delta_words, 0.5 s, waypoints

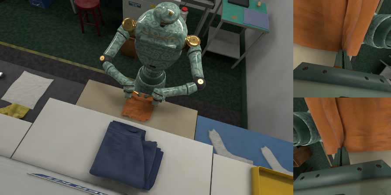R -13 1170 615, 4 99 15, -25 15 -95, 2. L 190 1170 562, 5 99 15, 25 -16 95, 2. Base. Camera 1198, 9 89 46, 99 -10 0

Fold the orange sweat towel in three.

R down 6 near 2 tipaway 0 close 2 L left 1 down 7 near 2 close 1
